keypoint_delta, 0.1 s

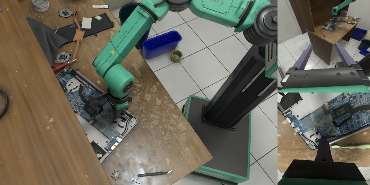R 12 850 383, 0 100 1, -33 -1 94, 0. L 578 624 53, -90 34 27, 26 -6 96, 80. Camera 878, 9 87 48, 99 -10 0

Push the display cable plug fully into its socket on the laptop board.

R500501499502500496499500504 L500500500
